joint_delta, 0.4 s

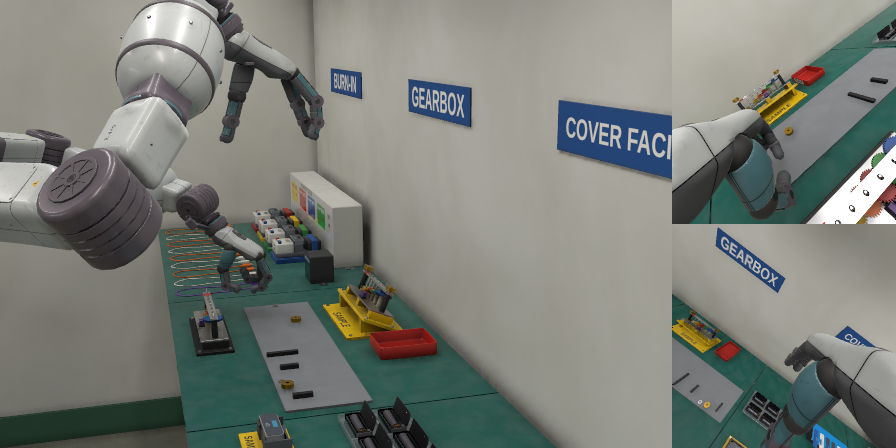R joints 112 59 -48 117 -104 105 -131, 630 -289 538, 0 0 -100, 100 0 0, 119, tips 21 -14 152, 30 130 154, 6 130 155. L joints 96 67 -91 106 66 -40 29, 711 303 73, -4 -8 -100, -93 36 1, 10, tips 24 -36 134, 26 -80 135, 9 -54 92. Torso joints 473. Base. Camera 266 -1655 691, 32 92 -22, 94 -34 -2

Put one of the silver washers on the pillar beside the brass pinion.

R500501501500501500500500 L496448516326720520158500t500500500i501501500m500500500 B500500500
